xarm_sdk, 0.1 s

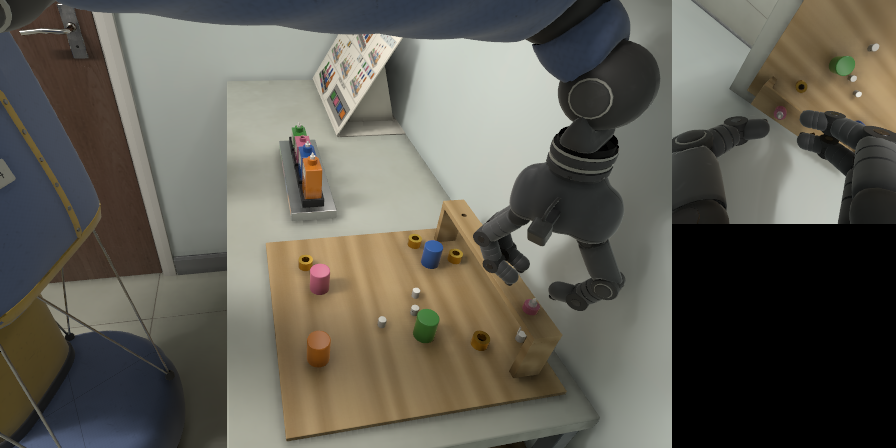R 978 -174 139, 10 4 -99, -77 63 -5, 34, tips 0 -29 159, 15 28 160, -15 27 160. Base. Camera 739 -586 531, -4 78 -62, 99 9 5
arm.set_servo_cartesian([978.0, -174.4, 139.0, -176.9, 5.5, -129.1])
arm.set_gripper_position(188)
arm.move_thumb(0.0, -28.7, 158.6)
arm.move_index(15.2, 27.6, 160.1)
arm.move_middle(-15.2, 27.4, 160.1)
base.move(0.0, 0.0, 0.0)

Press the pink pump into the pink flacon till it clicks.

arm.set_servo_cartesian([987.0, -177.0, 132.2, -176.0, 5.6, -129.5])
arm.set_gripper_position(186)
arm.move_thumb(0.0, -28.6, 159.0)
arm.move_index(15.2, 27.2, 160.5)
arm.move_middle(-15.2, 27.5, 160.5)
